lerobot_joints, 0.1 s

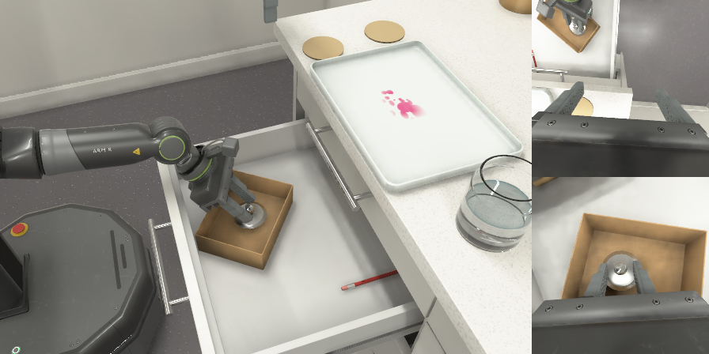R joints 1 -4 79 -23 -47 -147, 501 -256 32, 54 -23 -81, -39 -92 0, 37. L joints 62 -22 54 -5 -113 30, 594 -81 353, 0 0 -100, 0 100 0, 110. Torso joints 745. Camera 380 -830 761, 18 65 -74, 95 -30 -3
{"right_j1.pos": 0.5, "right_j2.pos": -3.8, "right_j3.pos": 79.2, "right_j4.pos": -23.1, "right_j5.pos": -47.4, "right_j6.pos": -147.1, "right_grip.pos": 34, "left_j1.pos": 61.9, "left_j2.pos": -22.2, "left_j3.pos": 54.1, "left_j4.pos": -4.6, "left_j5.pos": -112.9, "left_j6.pos": 30.1, "left_grip.pos": 100, "t1.pos": 744.7}

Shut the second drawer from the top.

{"right_j1.pos": 0.4, "right_j2.pos": -3.8, "right_j3.pos": 79.6, "right_j4.pos": -22.9, "right_j5.pos": -47.8, "right_j6.pos": -147.3, "right_grip.pos": 34, "left_j1.pos": 61.9, "left_j2.pos": -22.2, "left_j3.pos": 54.1, "left_j4.pos": -4.6, "left_j5.pos": -112.9, "left_j6.pos": 30.1, "left_grip.pos": 100, "t1.pos": 744.7}
